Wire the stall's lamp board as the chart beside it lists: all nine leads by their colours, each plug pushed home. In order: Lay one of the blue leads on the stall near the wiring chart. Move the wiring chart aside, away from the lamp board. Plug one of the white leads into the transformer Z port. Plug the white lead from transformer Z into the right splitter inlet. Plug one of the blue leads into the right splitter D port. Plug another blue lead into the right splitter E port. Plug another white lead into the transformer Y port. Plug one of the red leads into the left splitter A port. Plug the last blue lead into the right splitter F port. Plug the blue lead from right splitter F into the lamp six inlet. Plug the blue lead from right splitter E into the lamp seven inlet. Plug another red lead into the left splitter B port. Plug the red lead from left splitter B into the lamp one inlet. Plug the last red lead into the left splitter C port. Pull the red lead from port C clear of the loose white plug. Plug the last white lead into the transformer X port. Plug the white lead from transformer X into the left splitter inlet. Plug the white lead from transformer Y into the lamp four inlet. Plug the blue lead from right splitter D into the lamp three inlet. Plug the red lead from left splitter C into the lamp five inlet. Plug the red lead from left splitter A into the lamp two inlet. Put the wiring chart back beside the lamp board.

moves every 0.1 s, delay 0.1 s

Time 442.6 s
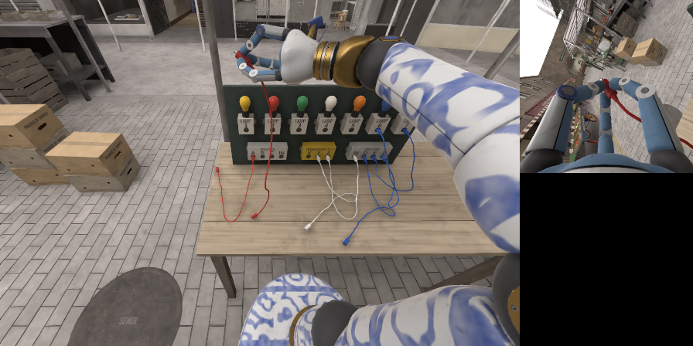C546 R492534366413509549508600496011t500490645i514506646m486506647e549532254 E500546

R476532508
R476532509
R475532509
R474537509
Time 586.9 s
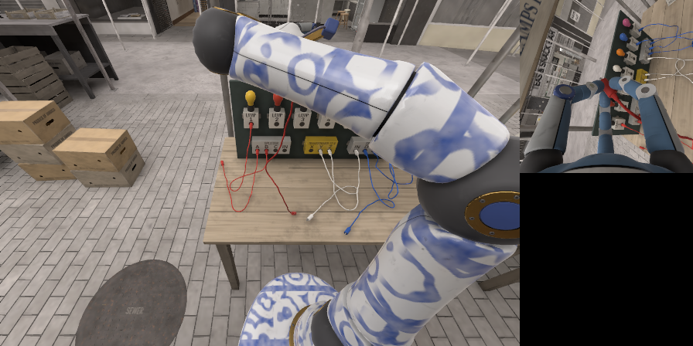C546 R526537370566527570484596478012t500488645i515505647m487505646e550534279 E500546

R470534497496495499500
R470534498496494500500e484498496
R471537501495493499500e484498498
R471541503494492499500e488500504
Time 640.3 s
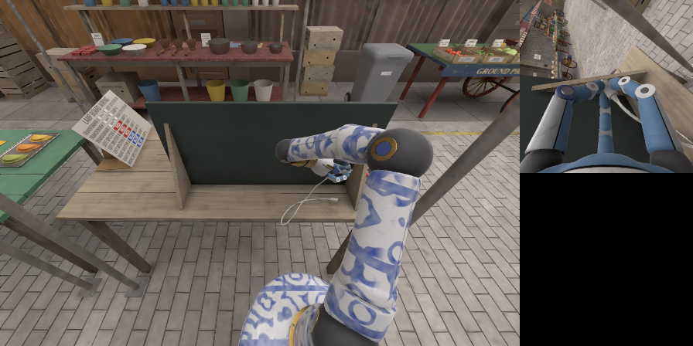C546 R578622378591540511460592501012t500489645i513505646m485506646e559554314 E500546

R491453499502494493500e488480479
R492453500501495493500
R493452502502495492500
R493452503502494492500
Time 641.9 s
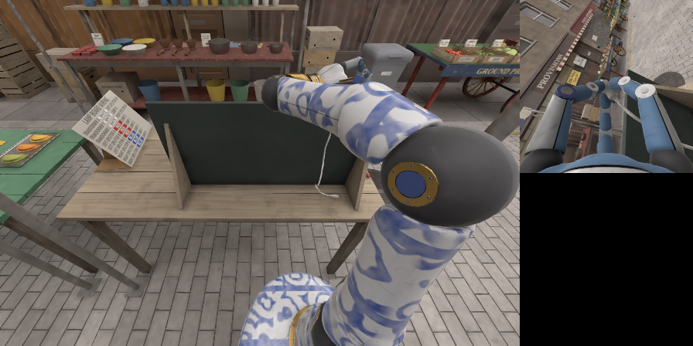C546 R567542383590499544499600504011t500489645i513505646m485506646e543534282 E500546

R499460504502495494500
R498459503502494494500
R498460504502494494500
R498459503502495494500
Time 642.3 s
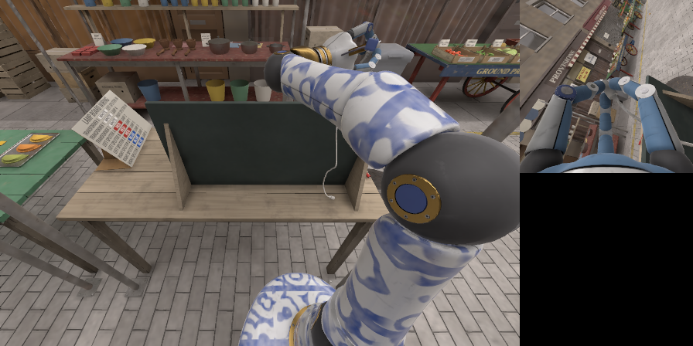C546 R566527385586492550505600506011t500489645i513505646m485506646e541533277 E500546

R499460504502495494500
R498460504502494493500
R499462503502495494500
R499476501502497496500
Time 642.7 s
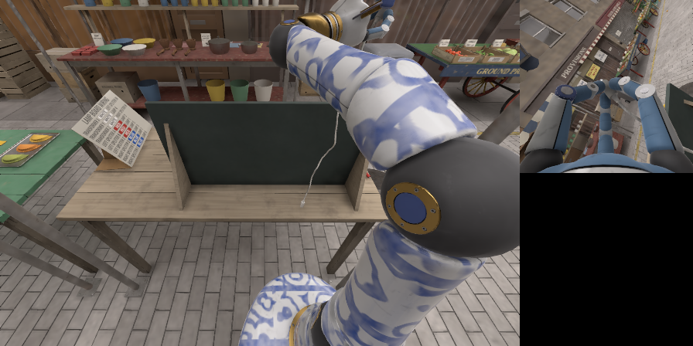C546 R565510386582484555513599509011t500489645i513505646m485506646e540533276 E500546

R499491501
hold
hold
hold
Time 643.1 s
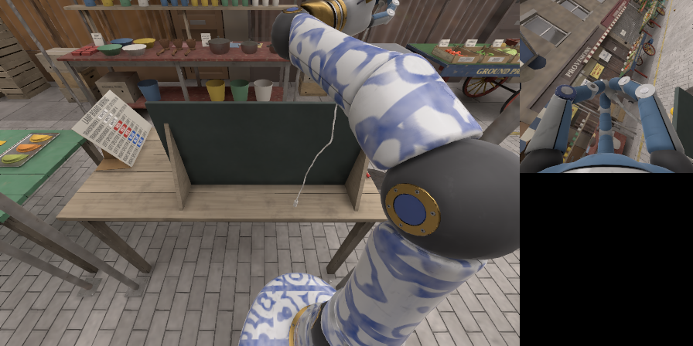C546 R565508386581482556514598510011t500489645i513505646m485506646e540533275 E500546

hold
hold
hold
hold
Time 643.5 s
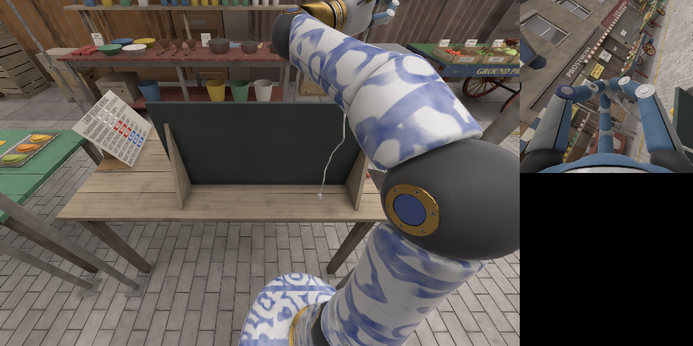C546 R565508386581482556514598510011t500489645i513505646m485506646e540533275 E500546

hold
hold
hold
B500500501
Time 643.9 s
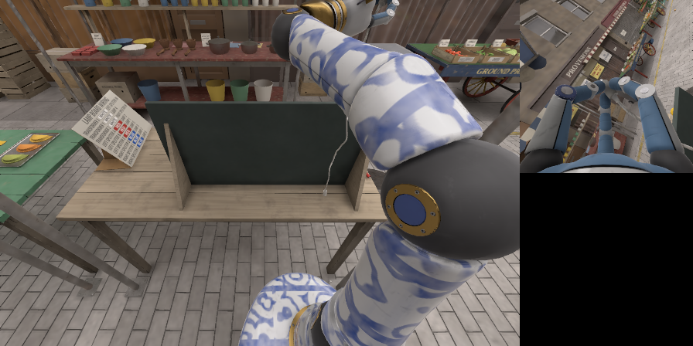C546 R565508386581482556514598510011t500489645i513505646m485506646e540533275 E500546

B497498505
B494495511
B490493518
B487490524
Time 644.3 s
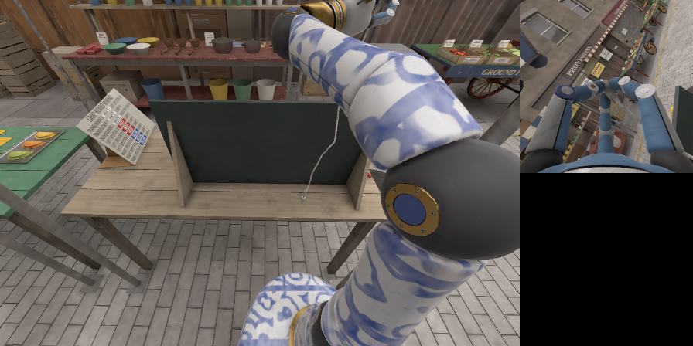C546 R565508386581482556514598510011t500489645i513505646m485506646e539533276 E500546

B483488530
B481485536
B478482542
B475480547
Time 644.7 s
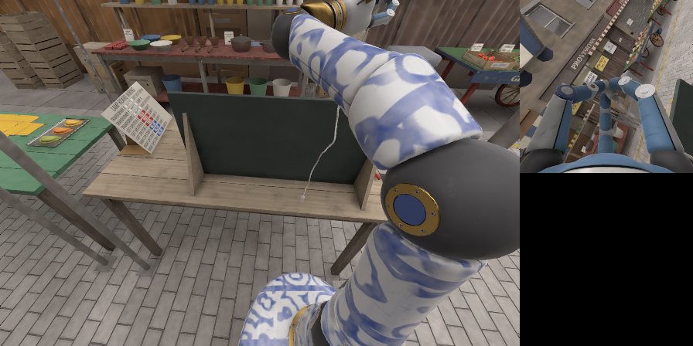C546 R565508386581482556514598510011t500489645i513505646m485506646e540533275 E500546

B471478552
B469475558
B467473563
B465471567
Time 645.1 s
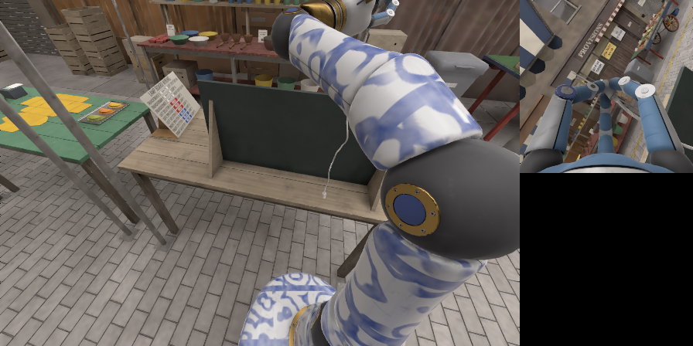C546 R565508386581482556514598510011t500489645i513505646m485506646e540533275 E500546

B462469571
B460467574
B459466578
B458465581
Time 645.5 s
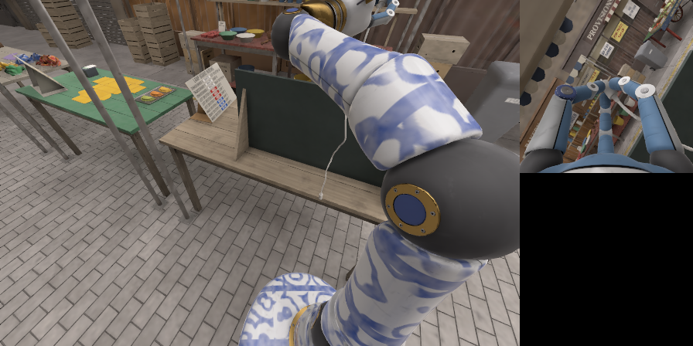C546 R565508386581482556514598510011t500489645i513505646m485506646e540533275 E500546

B456463583
B455462585
B454461587
B454461589
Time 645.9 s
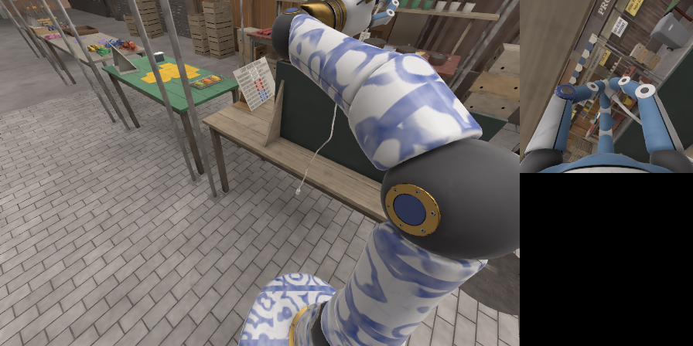C546 R565508386581482556514598510011t500489645i513505646m485506646e539533278 E500546

R501500500 B454460590
B454460589
B453460589
B454461589
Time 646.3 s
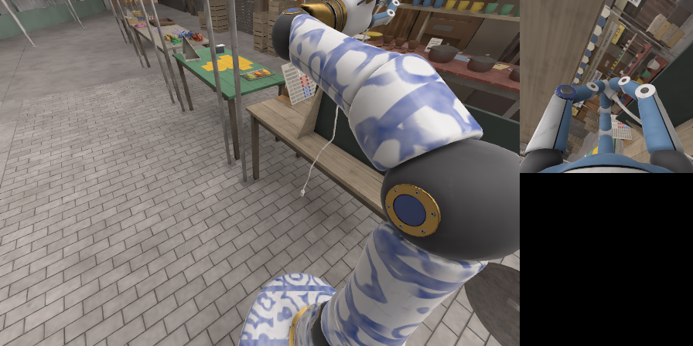C546 R565508386581482556514598510011t500489645i513505646m485506646e539533278 E500546

B454461588
B455462586
B456463584
B457464582
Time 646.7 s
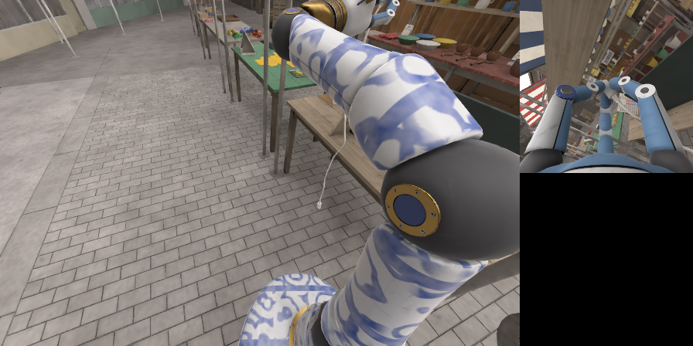C546 R565508386581482556514598510011t500489645i513505646m485506646e540533275 E500546

B458465579
B460466576
B462468573
B464470569
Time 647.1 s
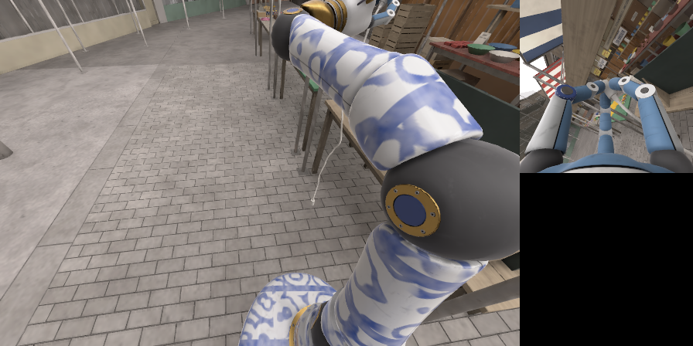C546 R565508386581482556514598510011t500489645i513505646m485506646e540533275 E500546

B466472564
B468474560
B470477555
B473479550
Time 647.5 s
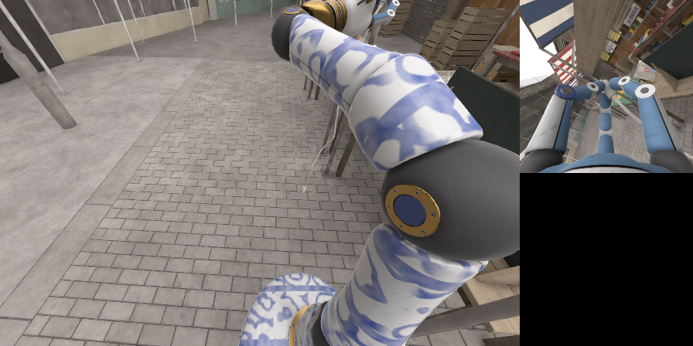C546 R565508386581482556514598510011t500489645i513505646m485506646e540533275 E500546

B476481544
B479484539
B482487533
B486489527
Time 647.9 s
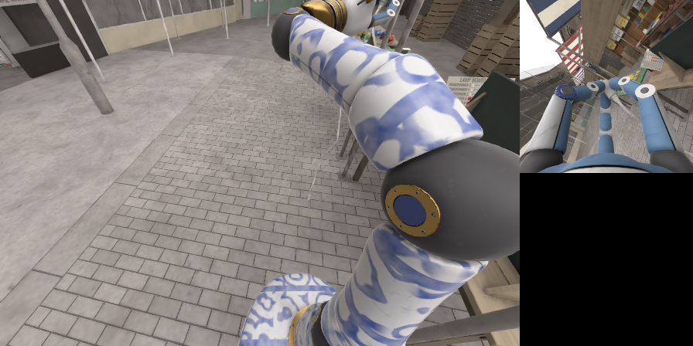C546 R565508386581482556514598510011t500489645i513505646m485506646e540533275 E500546

B489491520
B492494514
B495497508
B498499505
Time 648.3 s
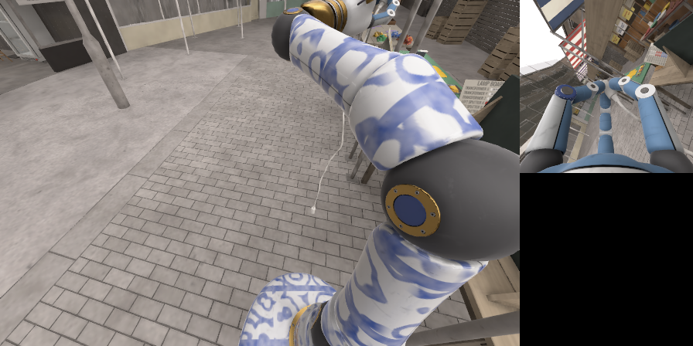C546 R565508386581482556514598510011t500489645i513505646m485506646e540533275 E500546

B496499507
B491498514
B484496523
B479495532
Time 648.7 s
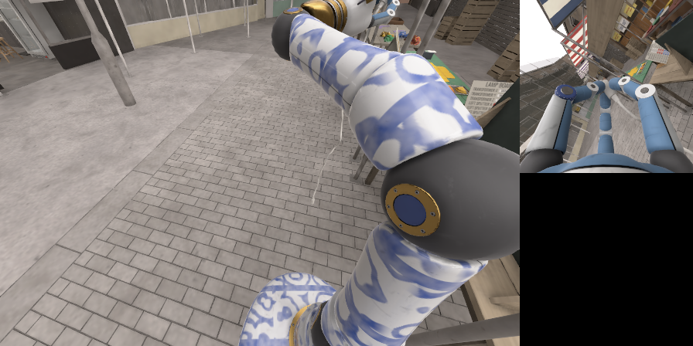C546 R565508386581482556514598510011t500489645i513505646m485506646e540533276 E500546

B474493540
B469492548
B464490555
B460489561
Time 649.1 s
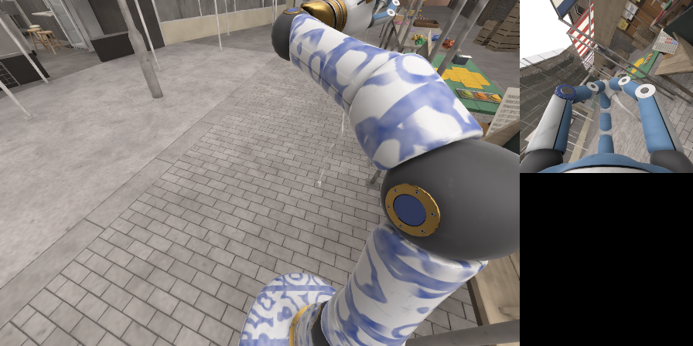C546 R565508386581482556514598510011t500489645i513505646m485506646e540533277 E500546

B456487567
B453486573
B450485578
B448485581
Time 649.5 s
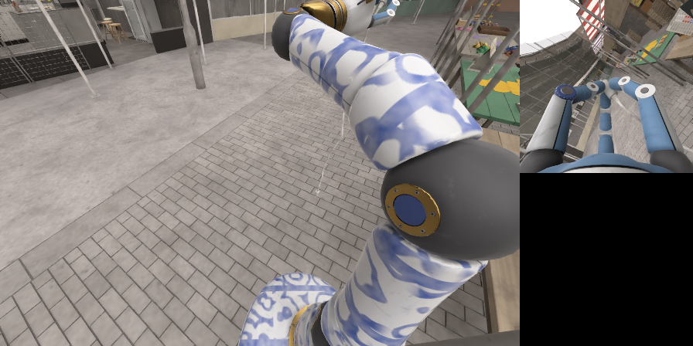C546 R565508386581482556514598510011t500489645i513505646m485506646e540533275 E500546

B446484583
B444483585
B444483587
B444483587
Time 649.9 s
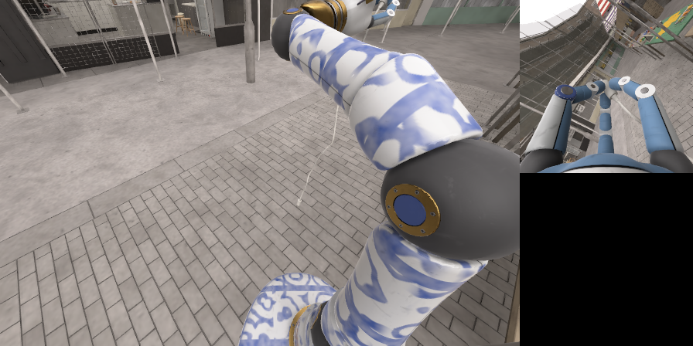C546 R565508386581482556514598510011t500489645i513505646m485506646e540533275 E500546

B445483586
B446484584
B448485581
B449485577
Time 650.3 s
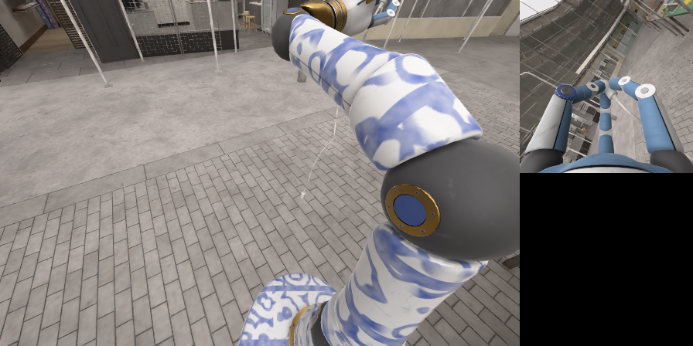C546 R565508386581482556514598510011t500489645i513505646m485506646e540533278 E500546

B452486573
B455487568
B459489563
B464490557
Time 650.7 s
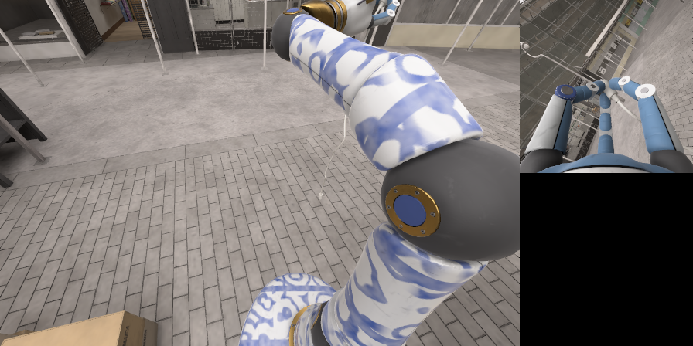C546 R565508386581482556514598510011t500489645i513505646m485506646e540533277 E500546

B469491549
B473493541
B478495533
B483496525
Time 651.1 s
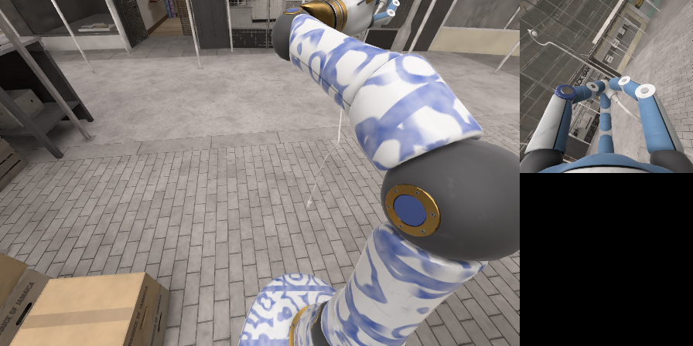C546 R565508386581482556514598510011t500489645i513505646m485506646e540533276 E500546

B489497517
B495499508
B497500502
B494500500
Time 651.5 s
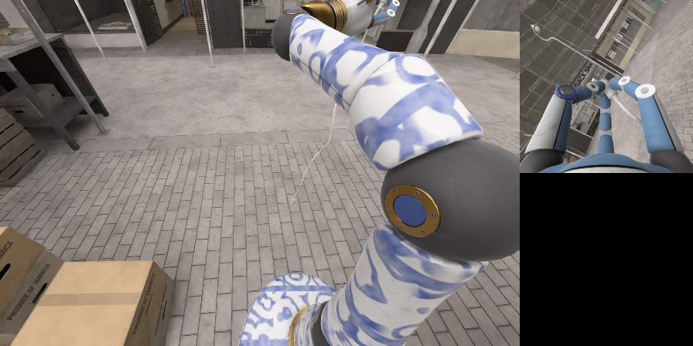C546 R565508386581482556514598510011t500489645i513505646m485506646e540533275 E500546

B488499500
B483498499
B478498499
B473498500
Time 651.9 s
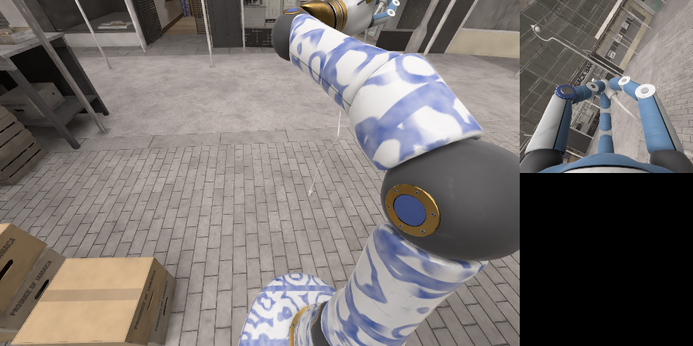C546 R565508386581482556514598510011t500489645i513505646m485506646e540533275 E500546

B467497500
B462496500
B457496499
B453496499
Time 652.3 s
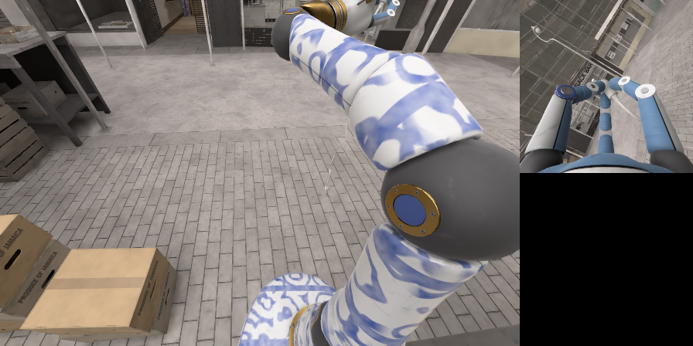C546 R565508386581482556514598510011t500489645i513505646m485506646e540533275 E500546

B449496500
B445495500
B440495500
B437494500
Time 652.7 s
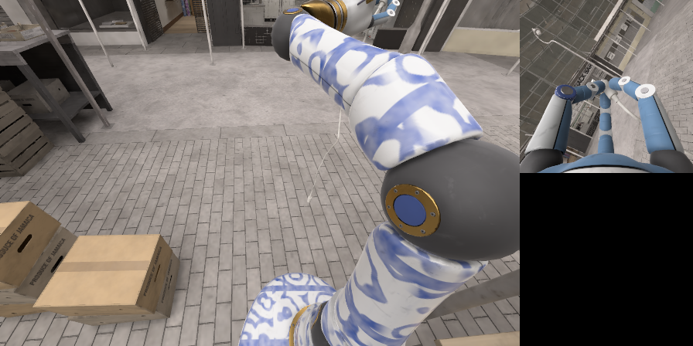C546 R565508386581482556514598510011t500489645i513505646m485506646e540533275 E500546

B434494500
B432494499
B429494499
B427494500
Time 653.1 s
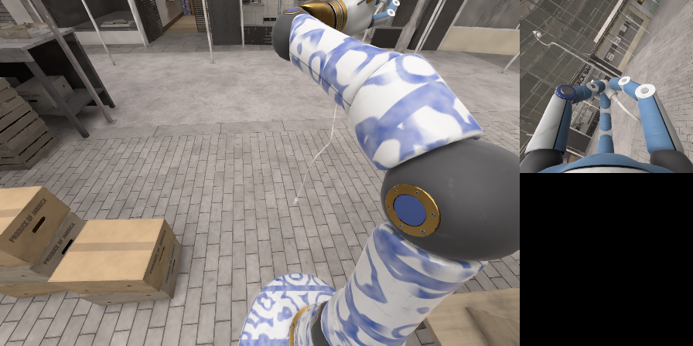C546 R565508386581482556514598510011t500489645i513505646m485506646e540533275 E500546

B425493500
B424493499
B423493499
B422493500
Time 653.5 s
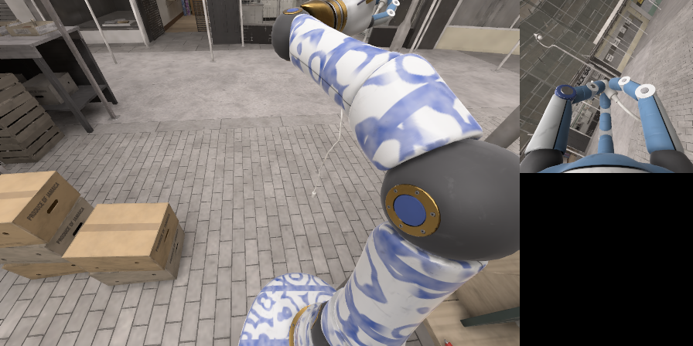C546 R565508386581482556514598510011t500489645i513505646m485506646e540533275 E500546

Ri493499497 B422493500
B422493500
B423494499
B424494499
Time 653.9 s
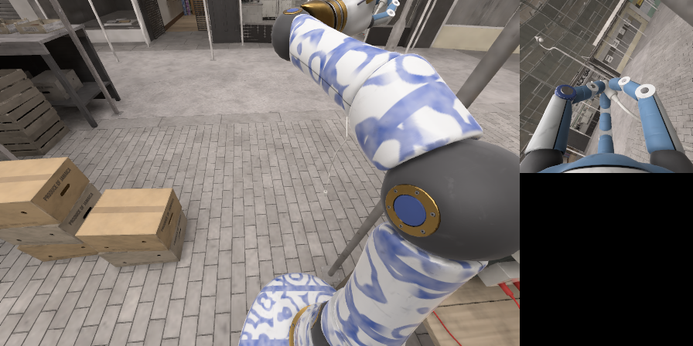C546 R565508386581482556514598510011t500489644i513505646m485506646e540533275 E500546

B426493500
B427493500
B429494500
B432494499
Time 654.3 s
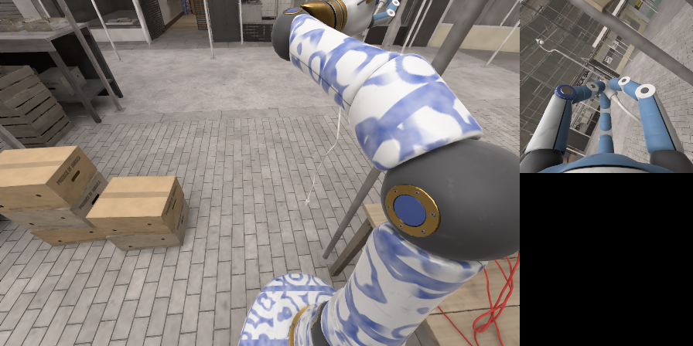C546 R565508386581482556514598510011t500489644i513505646m485506646e539533275 E500546

B435494499
B438495500
B442495500
B446495500
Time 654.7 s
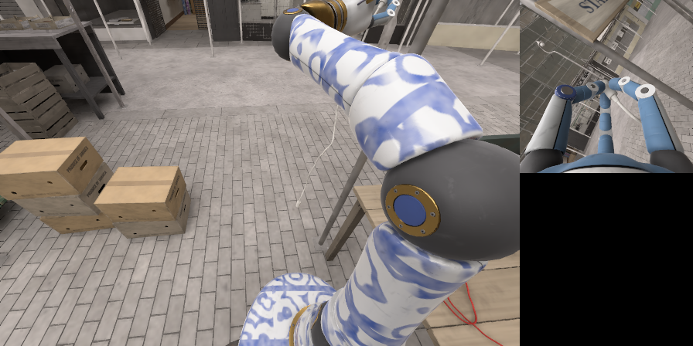C546 R565508386581482556514598510011t500489644i513505646m485506646e540533278 E500546

B450495500
B454496500
B458497499
B463497499
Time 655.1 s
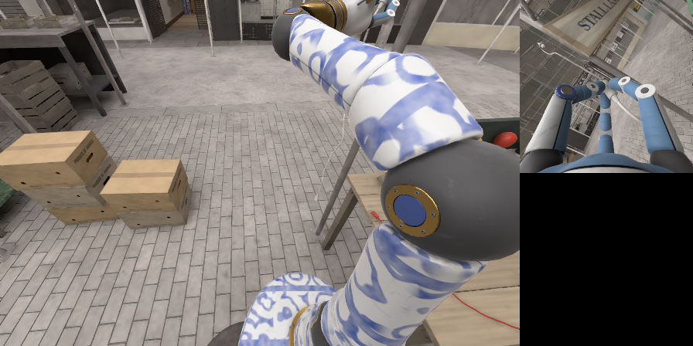C546 R565508386581482556514598510011t500489644i513505646m485506646e540533275 E500546

Ri494499497 B468497500
B474497500
Ri494499498 B479498500
B484499500
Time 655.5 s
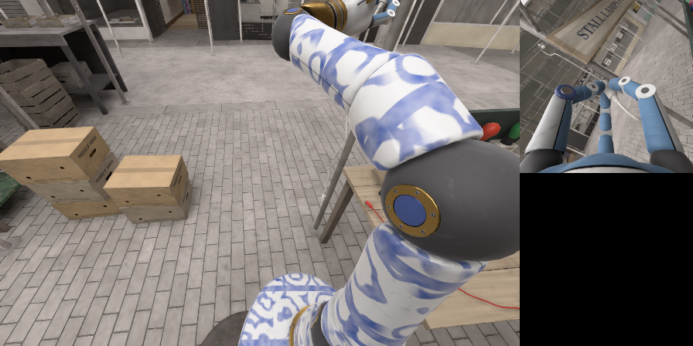C546 R565508386581482556514598510011t500489644i513505646m485506646e539533276 E500546

B489499500
hold
B497498498
B495495494
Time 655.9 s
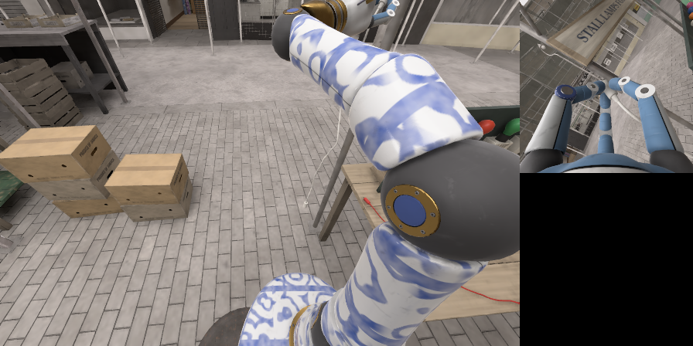C546 R565508386581482556514598510011t500489644i513505646m485506646e540533275 E500546

B489490489
B484485484
B479480479
B475476474
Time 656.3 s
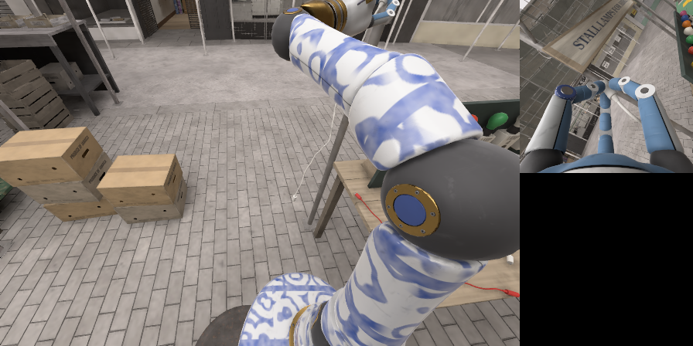C546 R565508386581482556514598510011t500489644i513505646m485506646e538533276 E500546

B471473470
B467470467
B464467464
B462465462
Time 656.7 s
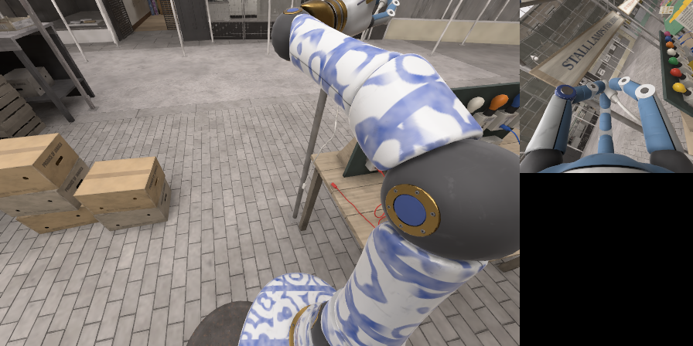C546 R565508386581482556514598510011t500489644i513505646m485506646e540533275 E500546

B461464461
B460464460
B460464459
B460464460
